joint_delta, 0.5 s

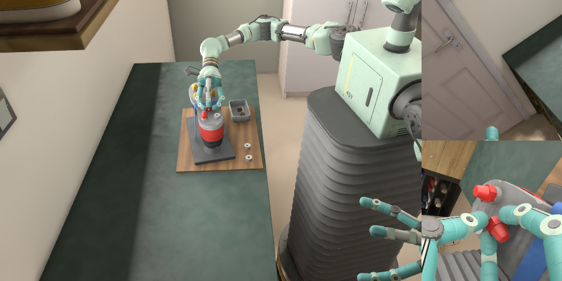R joints 71 65 -72 97 -65 61 -78, 526 -224 216, 23 83 -50, -13 -49 -86, 17, tips 0 -13 144, 17 7 146, -17 6 145. L joints -5 45 68 120 -103 95 -141, 359 477 370, 89 -45 -7, -45 -89 -2, 142, tips 0 82 147, 71 -41 147, -71 -41 147. Torso joints 405. Base. Camera 679 778 927, -11 -75 -65, -98 20 -6

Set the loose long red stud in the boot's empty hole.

R511502503501497510508485t500501499i489498496m510498496 B500500500
